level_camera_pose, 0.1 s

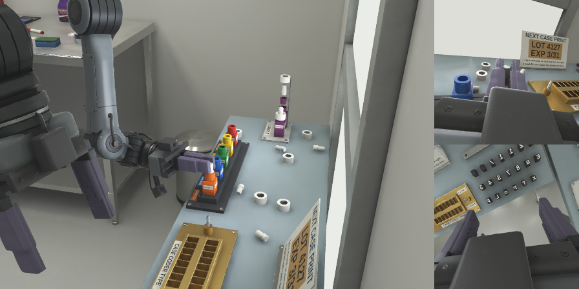R -159 316 399, 30 94 -17, -49 0 -87, 94. L -18 496 862, 87 -11 -47, -48 0 -88, 11. Base. Camera 586, 0 46 89, 100 -1 0
R460579350530594483451500413094 L495624465587489453452500412011 B500500500

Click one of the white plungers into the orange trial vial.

L496623466587490453452500412000
